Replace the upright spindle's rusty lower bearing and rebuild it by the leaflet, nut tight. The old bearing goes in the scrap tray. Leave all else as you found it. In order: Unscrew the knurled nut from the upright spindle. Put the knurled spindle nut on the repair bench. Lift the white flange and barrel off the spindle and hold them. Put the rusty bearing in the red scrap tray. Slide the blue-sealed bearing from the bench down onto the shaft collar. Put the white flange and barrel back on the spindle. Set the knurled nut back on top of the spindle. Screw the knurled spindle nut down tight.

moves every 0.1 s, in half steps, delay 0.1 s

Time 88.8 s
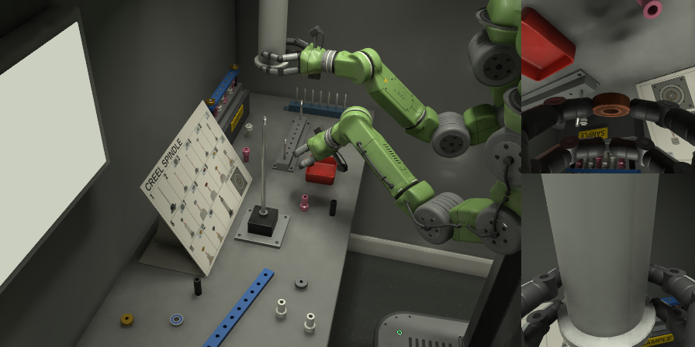C538 R506656590411509544544500590065t518457646i518539646m482548646r482449646e625695552 L533728571459576551422500437026t518523631i518481631m482492627r482507627e602703480

L544552581500514500500t500493497i501511495m500501500r500499500
L542548576502514499500t500494498i501510496m500499501r500501501
L537542569502514499500t500495498i501508497m500497502r500503502
L531532554503510501500t500496498i501507497m500496502r500504502
L522522537501508502500i501506498m500496502r500504502
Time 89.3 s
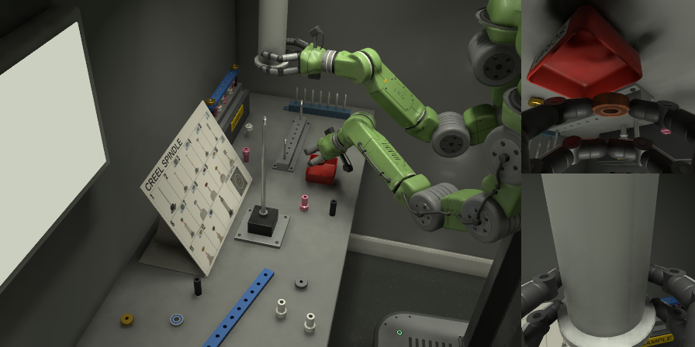C538 R506656590411509544544500590065t518457646i518539646m482548646r482449646e625695552 L543741592466576555415500447026t518523631i518481631m482491628r482508628e601702489

L512508519t500497498i501505498m500496501r500504501
L504498505i501505498m500497501r500503501
Li501506497m500499500r500501500
Lt500494498i501509496m500503499r500497499
Lt500492497i501512494m500507497r500493497
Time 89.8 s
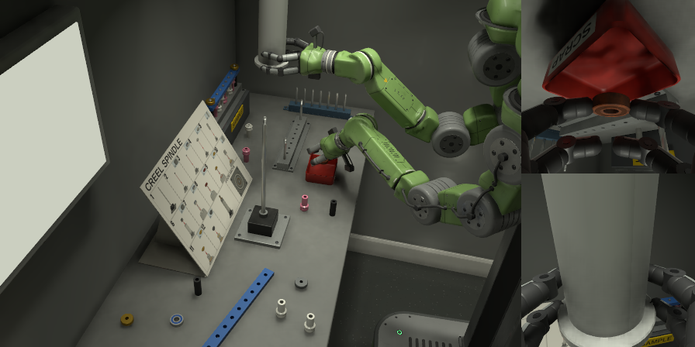C538 R506656590411509544544500590065t518457646i518539646m482548646r482449646e625695552 L545744596467576556414500450027t518523631i518481631m482487629r482512629e601702491

Lt500490496i501515493m500509496r500491496
L501496497i501514493
Lt501492497i501513494m500502499r500498499
Lt501493497i501511495m500499500r500501500
Lt501495497i501509496m500497501r500503501
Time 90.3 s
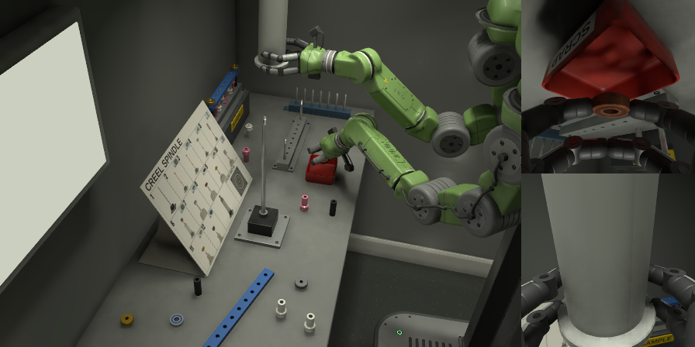C538 R506656590411509544544500590065t518457646i518539646m482548646r482449646e625695552 L545744596467576556414500450026t518523631i518481631m482493627r482506627e601702491

Lt500496498i501507497m500496502r500504502
Li501506498m500496502r500504502
L500502504t499497499i501504498m500496502r500504502
L498508516i501504498
L498514520t500496498i501506497m500499500r500501500
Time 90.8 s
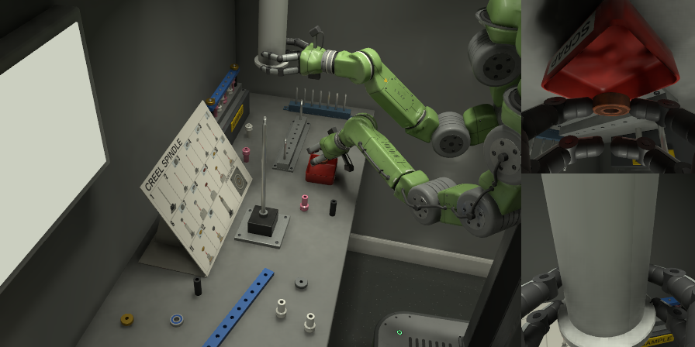C538 R506656590411509544544500590065t518457646i518539646m482548646r482449646e625695552 L545744596467576556414500450027t518524631i518481631m482488629r482511629e600701493

L500520515t500494498i501508497m500502499r500498499
L500516506t500492497i501511495m500506497r500494497
L502506499502500499500t500491496i501514494m500508496r500492496
Li501514494
Li501513494m500502499r500498499
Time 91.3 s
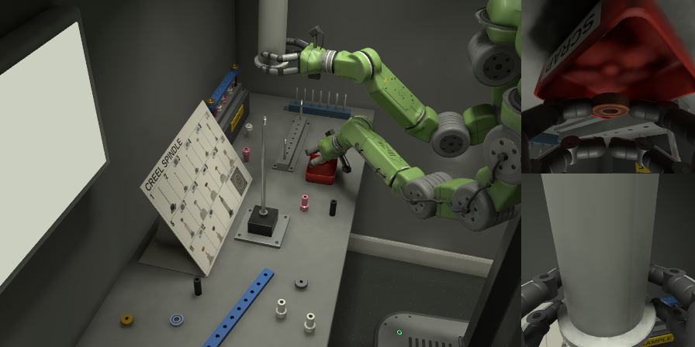C538 R506656590411509544544500590065t518457646i518539646m482548646r482449646e625695552 L544748600467576557414500450025t518523631i518481631m482493626r482506627e599701495

Lt500493497i501511495m500499500r500501500
L502498499t500495498i501508496m500498501r500502501
Lt500498499i501504499m500499501r500501501
L502496499t500500499i500501500m500501500r500499500
L501494497t500501499i500499500m500500499r500500499
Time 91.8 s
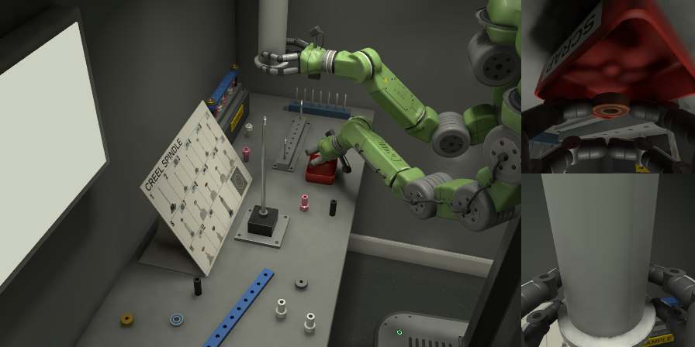C538 R506656590411509544544500590065t518457646i518539646m482548646r482449646e625695552 L544748600467576557414500450027t518524631i518481631m482492627r482508627e599700495

L503494497t500501499i500498499m500499499r500501499
L503480497t500502500m500498500r500502500
L501462497t500504500i500496500m500496500r500504500
L493454479500494500500t500508501i500491500m500484503r500516503
Rm499436472r499567474 L483456453497488497500i500490500m500481503r500519503
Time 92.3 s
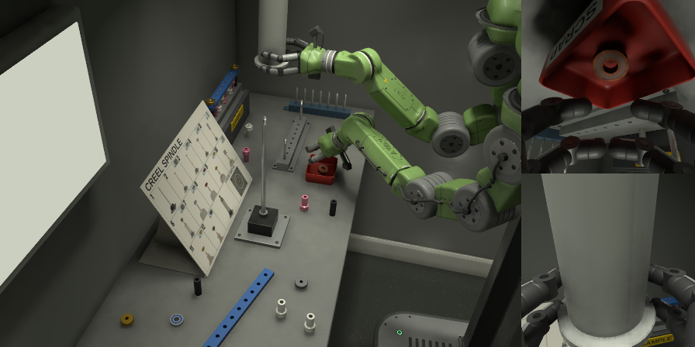C538 R506656590411509544544500590065t518457646i518539646m482548646r482449646e625695552 L544743599467575557414500449034t518527631i518477631m482489627r482510627e600700494

L470468428496484495500t500503501i500494500m500484503r500517503
L460486408496478495500t500499500m500491502
L456498399495476493500m500496501r500505501
L457500397495474493500t500498499
L458500398494474496500
